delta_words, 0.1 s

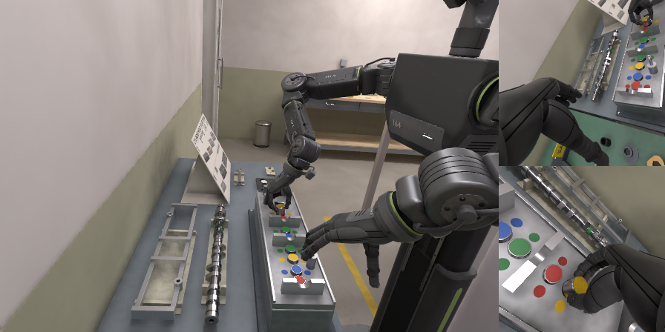R 139 472 787, 24 97 1, -97 24 -5, 23, tips 12 21 104, 20 56 105, 5 57 105, -8 35 50, -18 34 45. L 168 303 347, 0 100 0, 79 0 -61, 81, tips 13 10 103, 18 -89 104, 3 -90 105, -11 -90 102, -24 -88 86. Base. Camera 1454, 3 40 92, 100 -8 0

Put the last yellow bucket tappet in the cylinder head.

R left 2 down 5 tipaway 0 close 15t501507498i499496499m500497499r500500500l500500500 L right 0 B500500500
